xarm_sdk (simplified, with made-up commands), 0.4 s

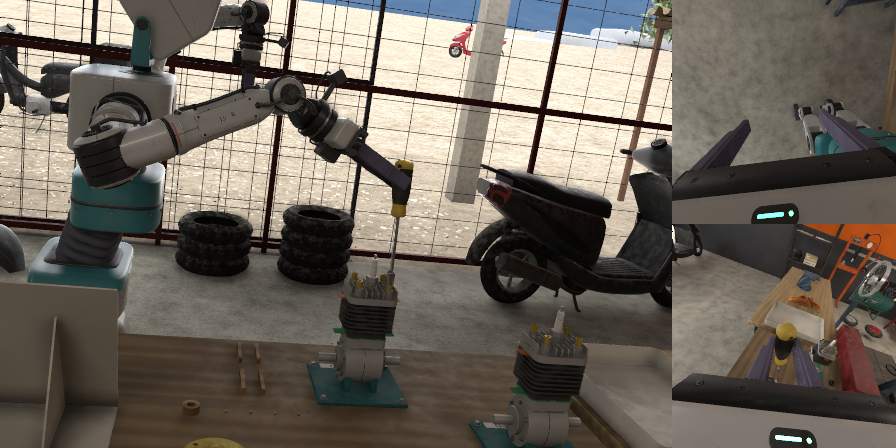R 557 -461 409, 87 10 -49, 18 -98 12, 33. L 323 299 416, 0 0 -100, 0 -100 0, 128. Base. Camera 190 -1718 638, 20 95 -24, 98 -17 14
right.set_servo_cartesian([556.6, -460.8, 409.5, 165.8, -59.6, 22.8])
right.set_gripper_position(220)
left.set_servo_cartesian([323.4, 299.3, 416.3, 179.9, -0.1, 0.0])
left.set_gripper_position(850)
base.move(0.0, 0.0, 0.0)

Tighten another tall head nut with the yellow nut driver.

right.set_servo_cartesian([560.5, -484.3, 402.5, 179.2, -60.1, 6.9])
right.set_gripper_position(144)
left.set_servo_cartesian([323.7, 299.0, 416.4, 180.0, 0.0, 0.0])
base.move(0.2, 0.0, 0.0)
